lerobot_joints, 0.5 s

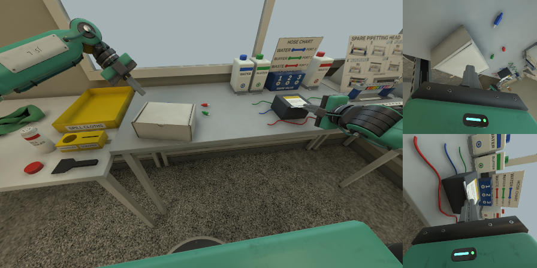R joints 93 102 -91 128 -137 36 -37, 542 -509 88, 93 -3 -37, 37 -1 93, 0. L joints 105 39 -90 79 -50 84 75, 646 147 148, -13 -55 -82, 56 -72 40, 0. Torso joints 477. Base. Head -8 44. Camera 135 -12 392, 71 -10 -70, -14 -99 0
{"right_j1.pos": 92.6, "right_j2.pos": 102.3, "right_j3.pos": -90.7, "right_j4.pos": 128.2, "right_j5.pos": -137.5, "right_j6.pos": 35.7, "right_j7.pos": -37.0, "right_grip.pos": 0, "left_j1.pos": 105.4, "left_j2.pos": 38.7, "left_j3.pos": -90.2, "left_j4.pos": 78.6, "left_j5.pos": -49.6, "left_j6.pos": 84.5, "left_j7.pos": 74.7, "left_grip.pos": 0, "t1.pos": 477.0, "forward.pos": 0.0, "left.pos": 0.0, "turn_left.pos": 0.0, "pan.pos": -8.0, "tilt.pos": 44.0}

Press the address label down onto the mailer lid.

{"right_j1.pos": 92.9, "right_j2.pos": 101.7, "right_j3.pos": -86.4, "right_j4.pos": 127.8, "right_j5.pos": -130.7, "right_j6.pos": 38.8, "right_j7.pos": -41.7, "right_grip.pos": 0, "left_j1.pos": 105.4, "left_j2.pos": 38.7, "left_j3.pos": -90.2, "left_j4.pos": 78.6, "left_j5.pos": -49.6, "left_j6.pos": 84.5, "left_j7.pos": 74.7, "left_grip.pos": 0, "t1.pos": 476.9, "forward.pos": -0.1, "left.pos": 0.1, "turn_left.pos": 0.0, "pan.pos": -8.0, "tilt.pos": 44.0}
